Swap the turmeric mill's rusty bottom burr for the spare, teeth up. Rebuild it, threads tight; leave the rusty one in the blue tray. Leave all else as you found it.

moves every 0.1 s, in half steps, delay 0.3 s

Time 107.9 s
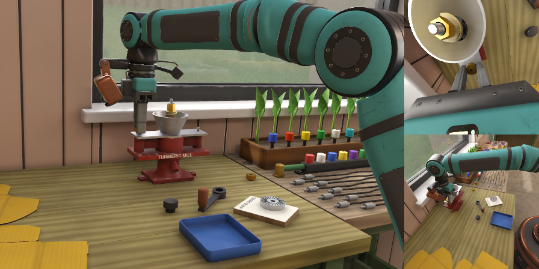C514 R469564511500600500553500415023

R502492499500344500500
R502492499500344500500
R502492498500352500500
R502492498500390500500
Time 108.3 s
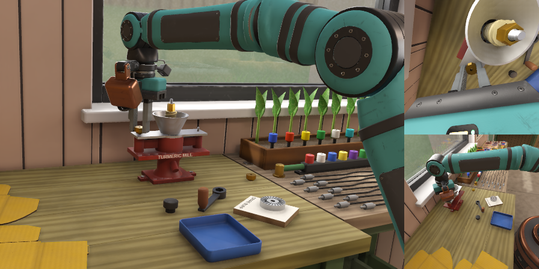C514 R469564511500600500599500483023

R502492499500436500500
hold
hold
hold
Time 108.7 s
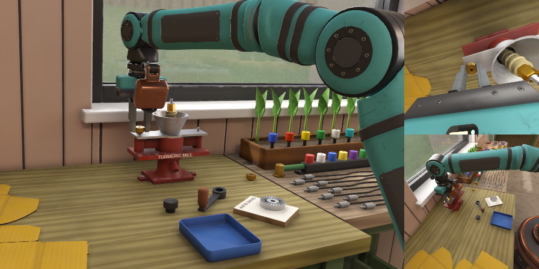C514 R469564511500600500588500547023

hold
R503492499500500500512
hold
hold
hold
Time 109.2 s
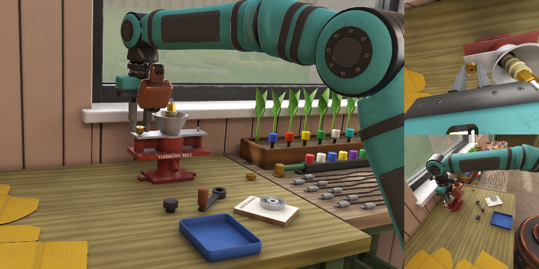C514 R469564511500600500587500550023

R501500498500524500500
R501498498500570500500
R501498498500612500500
R503498499500642500500
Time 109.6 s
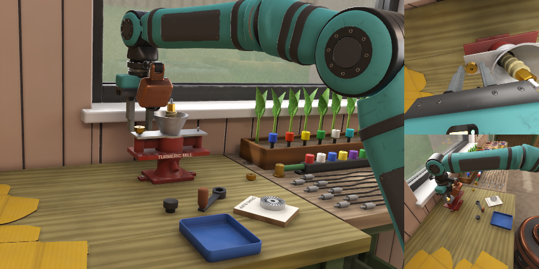C514 R469563511500600500587500550035

R502498499500652500500
R504498498500656500500
R504498497500656500500
R504498499501656502500
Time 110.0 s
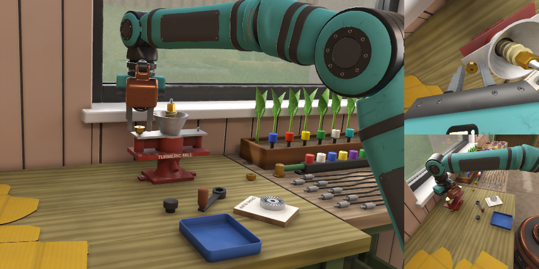C514 R469563511500600500600500496035

R502498499501656502500
R501496499501656501500
R501496498500656500500
R503496499500656500500
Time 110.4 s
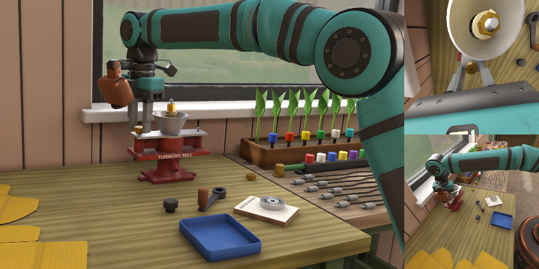C514 R469564511500600500564500423035

R502498498500656500500
R504498498500656500500
R504498499500656500500
R502498499500656500500
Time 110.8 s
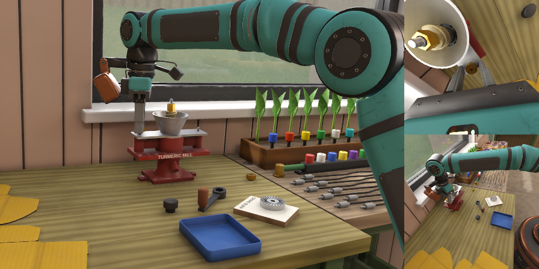C514 R469563511500600500486500401035

R502498499500656500500
R501498498501656498500
R503498499503630499500
R502496499502586501500
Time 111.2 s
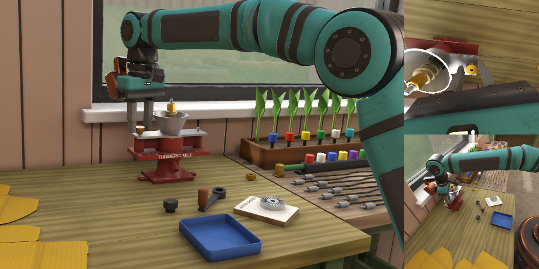C514 R469564511500600499417500444035

hold
hold
R502496500500504500500
hold
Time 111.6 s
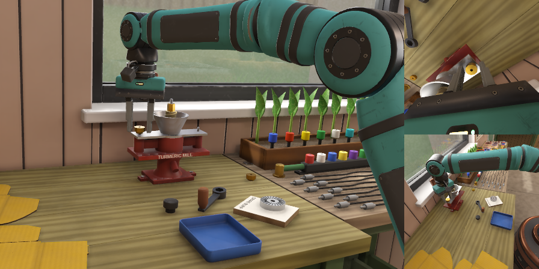C514 R469564511500600500400500507035

hold
R504498498500500500465
hold
hold
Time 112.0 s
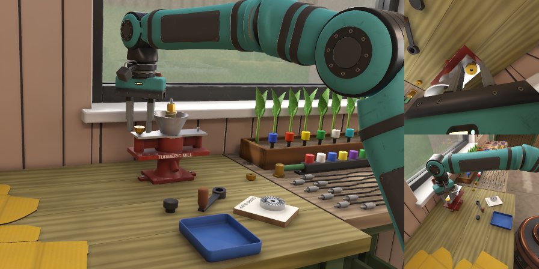C514 R469564511500600500401500511035

R502496498
R502496498500492500500
R502496498500454500500
R502496498500410500500
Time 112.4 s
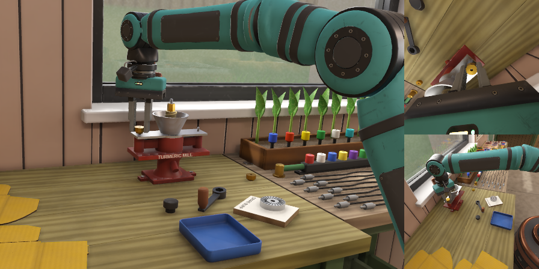C514 R469564511500600500401500511023

R502496498500374500500
R502496498500356500500
R502496499500352500500
R503494499500350500500
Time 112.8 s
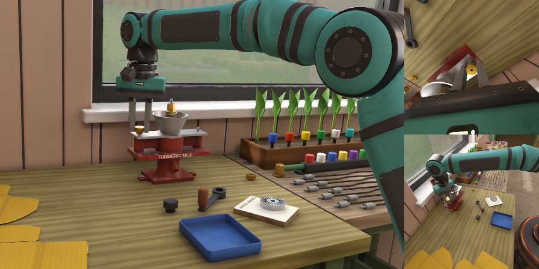C514 R469564511500600500401500484023

R501494498500350500500
R501494499500348500500
R502494499500348500500
R501494497500348500500
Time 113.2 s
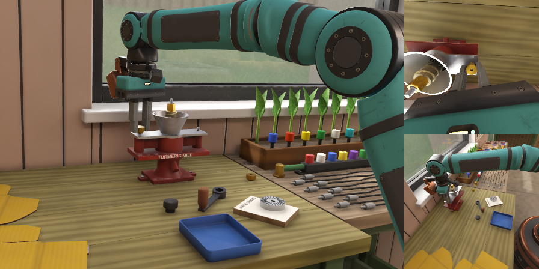C514 R469564511500600500442500419023

R502494498500348500500
R502496498498348500500
R502496499498348499500
R503496499497348501500
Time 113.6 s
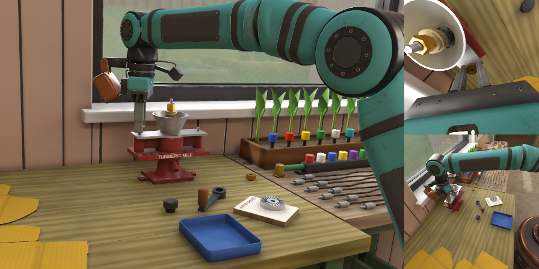C514 R469563511500600501519500402023

R501496498499350502500
R502496499500350500500
R502494499500350500500
R501494498500356500500
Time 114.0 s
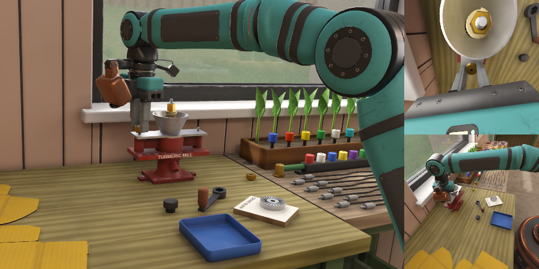C514 R469563511500600500585500447023

R502496498500392500500
R502496498
hold
hold
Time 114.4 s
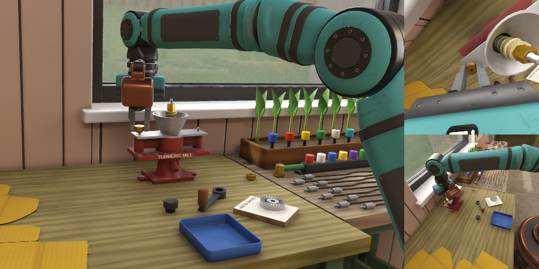C514 R469563511500600500597500523023

hold
hold
R503476499
R503452499
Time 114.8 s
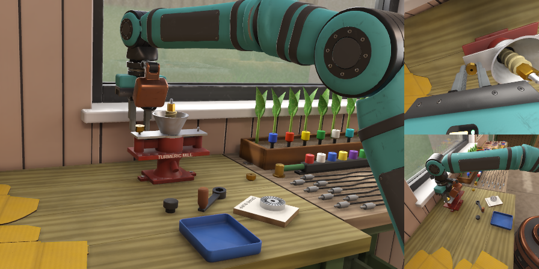C514 R469563511500600500592500540023

R503420499500504500500
R497406497500514500500
R475434483500548500500
R446478469500584500500
R422530458500606500500
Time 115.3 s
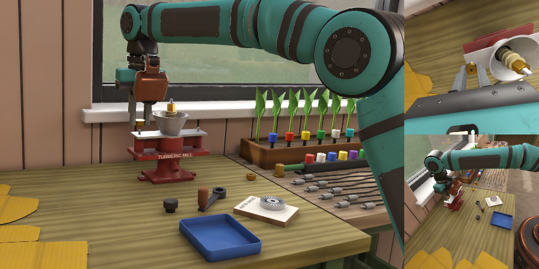C514 R469556511500600500592500539023

R409564451500612500500
R407584450500608502500
R407592448500604502500
R410598449500602502500
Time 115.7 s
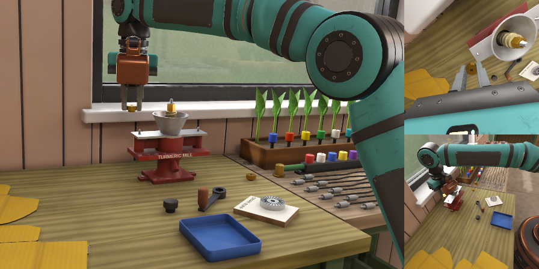C514 R461553507501600500600499499023

R413604452501598502500
R417606454501596502500
R424606459501594502500
R437602464500590500500
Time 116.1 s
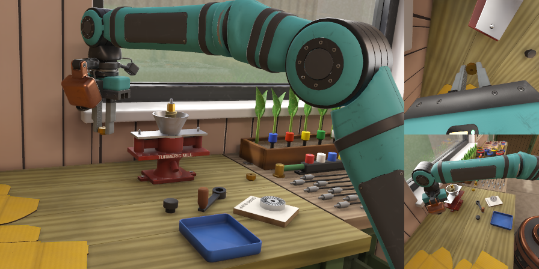C514 R446568499501600500584499446023

R453594473499580502500
R471576482499556502500
R487556490
R497532497
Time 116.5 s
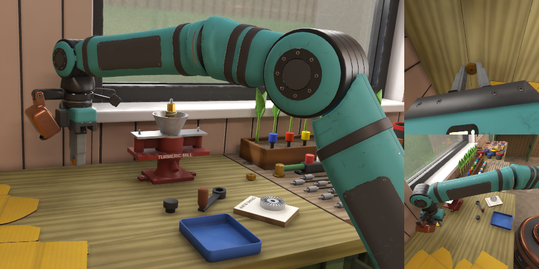C514 R434585493501600500547500412023

R501514498502504501500
hold
hold
hold
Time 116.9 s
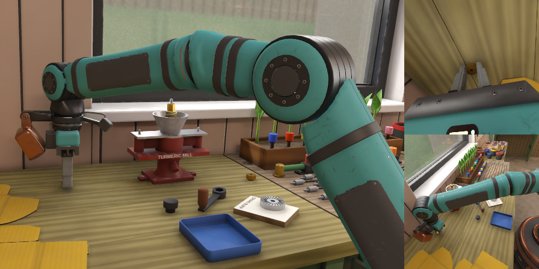C514 R431594492500600500530500405023

R503500499500500500540
R503500499500500500540
R503498499500500500540
R503496499500500500540
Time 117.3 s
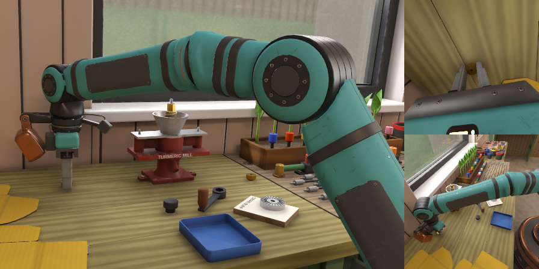C514 R431594492500600500530500405028

R503494499500500500540
R503496499500500500522
hold
hold
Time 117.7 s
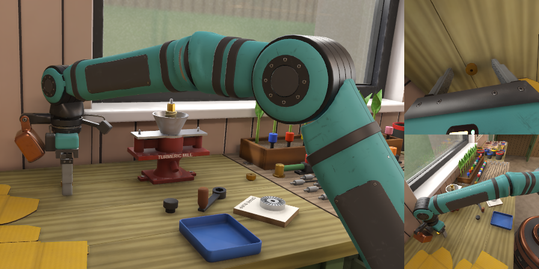C514 R431594492500600500530500404108

R503492499
R503474499500502500500
R506450502500506500500
R517416507499518502500
R531390515499532502500
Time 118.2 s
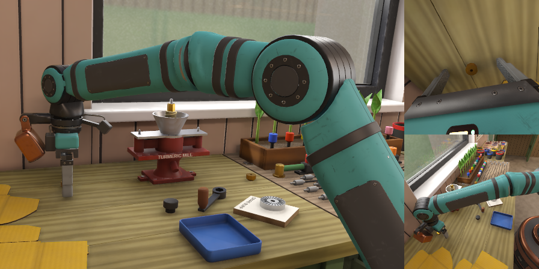C514 R431594492500600500530500404110

R552378523500544500500
R565376531500552500500
R577382537500556500500
R584384542500558500500
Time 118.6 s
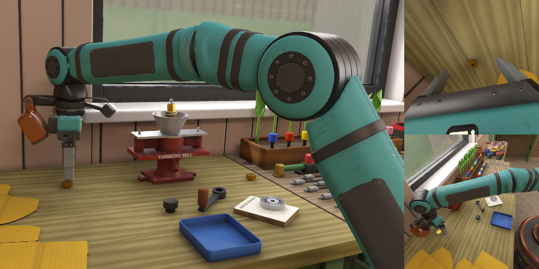C514 R435580494500600500517500401110

R593390546500558500500
R597396546500558500500
R602400548500560500500
R603402551500560500500
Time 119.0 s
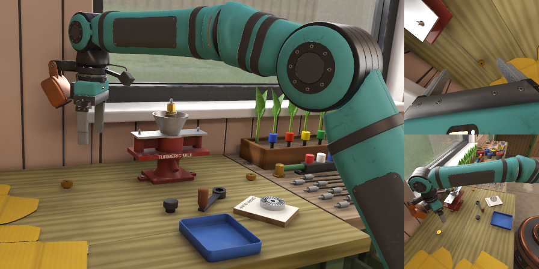C514 R447562500500600500486500401110

R606408553499562498500
R608412554501564497500
R612420553501568497500
R614432555502572499500
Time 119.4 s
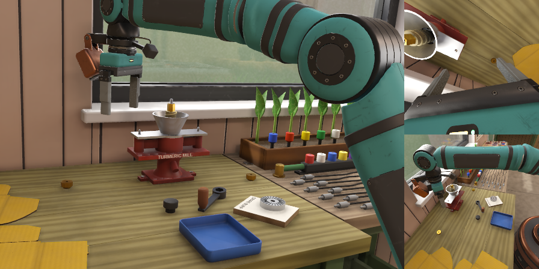C514 R462547508499600500455499411110

R606458551500576500500
R592490544500574500500
R563538529500556500500
R536578516
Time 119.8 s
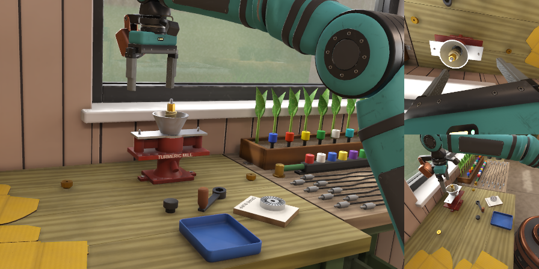C514 R479536516500600500425500434110

R515600506
R504602500
R503584499
R504562497
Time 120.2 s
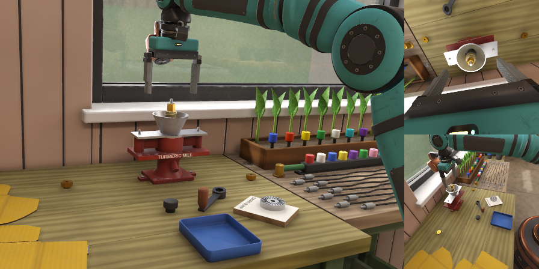C514 R487545520500600500411500454110

R504534497
hold
hold
R503498499
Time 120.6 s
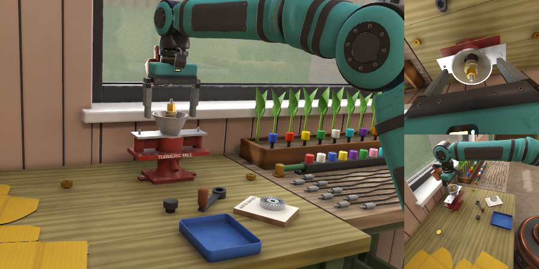C514 R487557520500600500411500454110

hold
hold
R501498498500500500496
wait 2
R503496499500500500496
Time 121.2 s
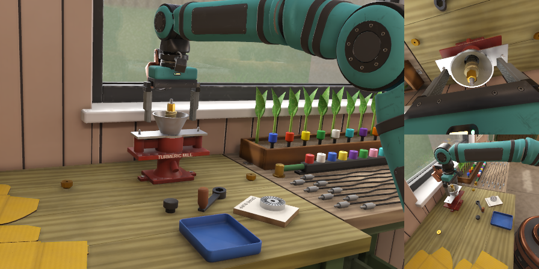C514 R487558520500600500411500454110

hold
R503496499500500500496
hold
R503498499500500500496
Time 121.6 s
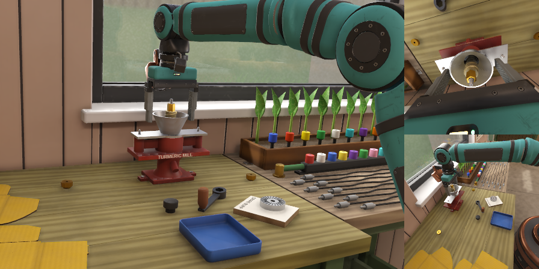C514 R487558520500600500411500454102

hold
R503496499500500500496
hold
R503496499500500500496
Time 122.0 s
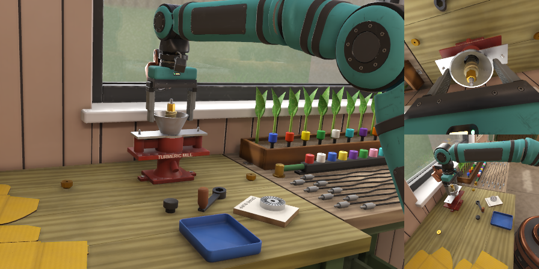C514 R487558520500600500411500454094

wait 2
R503484499
R503460499502500501496
R501428498
R502394496
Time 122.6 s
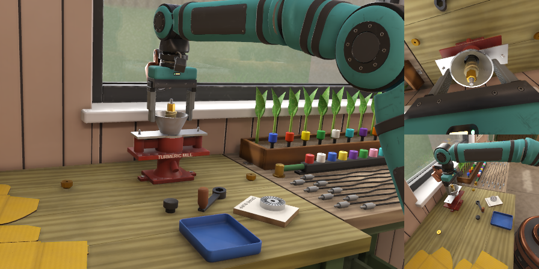C514 R487558520500600500411500454089

R502374496
R502366496500496500500
R486380488500474500500
R459406470500438500500
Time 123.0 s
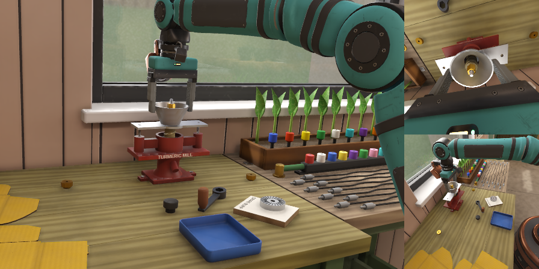C514 R487547520500600500411500454089

R428448449498404499500
R402490430498384499500
R395530423500382500500
R395564425498390501500
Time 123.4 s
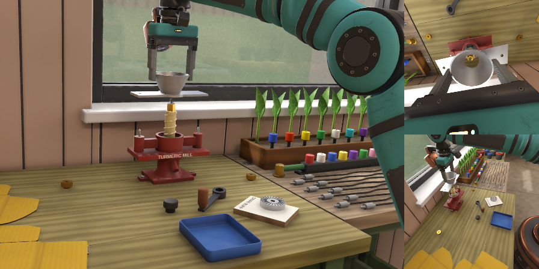C514 R483530518500600500421500439089

R409590432498400501500
R420610443498412501500
R435624452500424502500
R447634462500436502500
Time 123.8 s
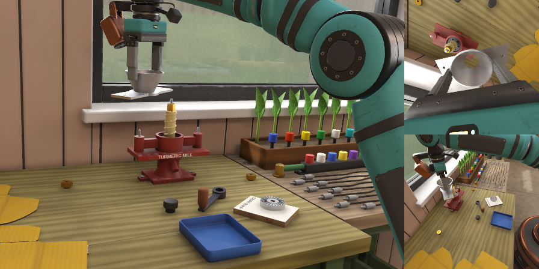C514 R467535507501600500471501404089

R464640470500448502500
R476644478500458500500
R486642486500470500500
R493630492500480500500
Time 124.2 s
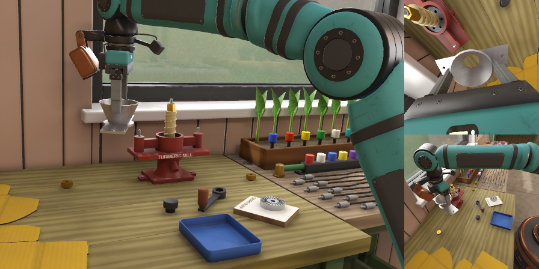C514 R456554500500600500512500401089

R499608496
R501582498
R502552499499498502500
R502526499
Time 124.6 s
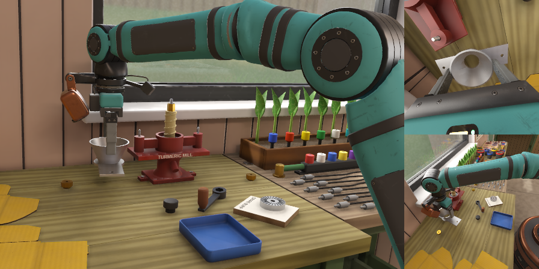C514 R454577498500600500528500404089

hold
hold
hold
hold
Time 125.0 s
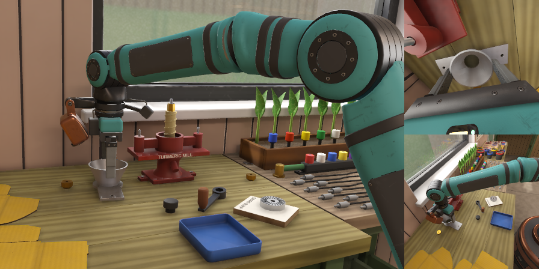C514 R454586498500600500530500404089

hold
R503498499500500500521
hold
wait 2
R503486499
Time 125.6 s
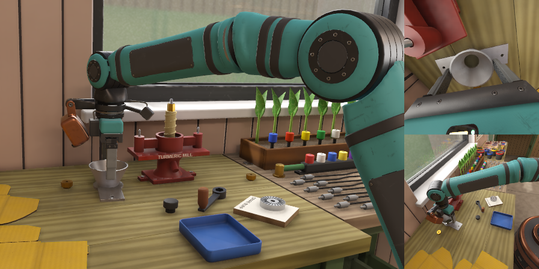C514 R454586498500600500530500404110

R503466499
R506434502500496500500
R515404507500486500500
R530384518500476500500
R548374528500468500500
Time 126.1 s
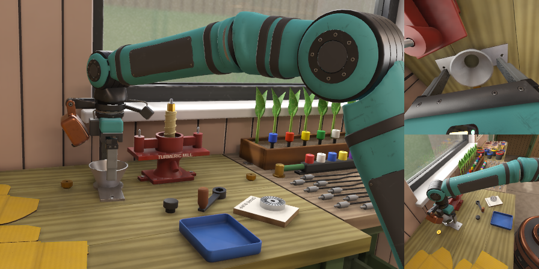C514 R454584498500600500530500404110

R562376540500462500500
R572380545500460500500
R578384551500460500500
R583390553500458500500
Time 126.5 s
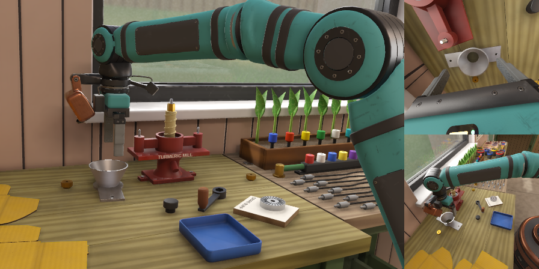C514 R458567501500600500541500409110

R585394556500456500500
R591402559500454500500
R590418557500452500500
R588444555501450499500
